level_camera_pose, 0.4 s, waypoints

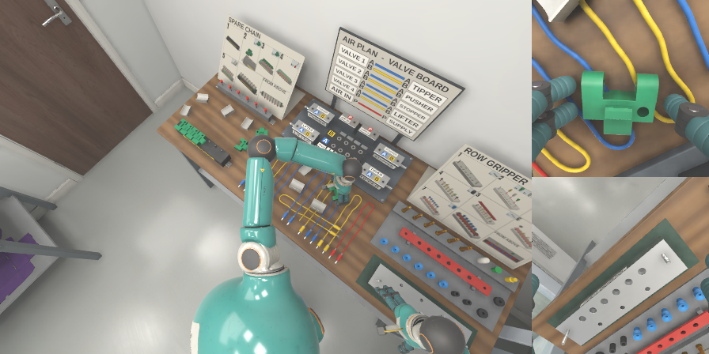R 302 817 -108, 0 100 0, -18 0 98, 126, tips 0 -75 146, 12 74 147, -12 74 147. L 233 1025 324, 0 100 -1, -22 1 97, 69, tips 0 44 146, 12 -42 147, -12 -42 147. Base. Camera 1905, -5 93 36, 100 6 0
R575704223500600500482500598126t500500500i500500500m500500500 L558756331500600499478501597069t500500500i500500500m500500500 B500500500

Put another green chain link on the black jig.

L558757331500600499477501597061t500496500i500504500m500504500
